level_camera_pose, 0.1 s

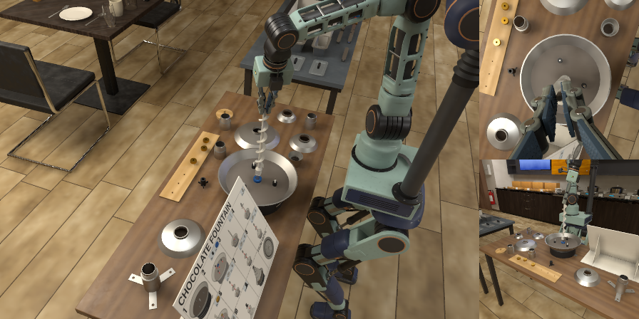R 101 671 933, -5 97 25, 98 0 19, 9. Base. Camera 1777, 3 69 72, 100 -4 0
R525668483495597525598500519009 B500500500

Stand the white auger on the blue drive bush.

R525670483495597525598500519006
